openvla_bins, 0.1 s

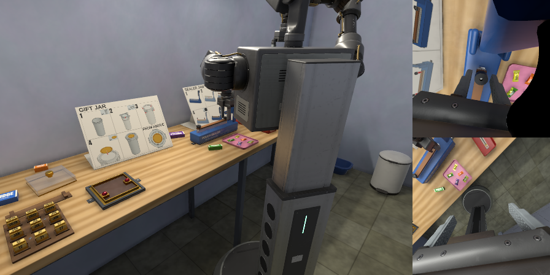R 380 -389 1147, -1 92 39, 97 -9 23, 110. L 122 -132 1493, 0 92 39, 67 29 -68, 38. Base. Camera 563, 1 -92 -39

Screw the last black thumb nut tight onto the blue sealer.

128 128 128 128 128 128 255 128 126 127 128 128 128 88 128 128 128
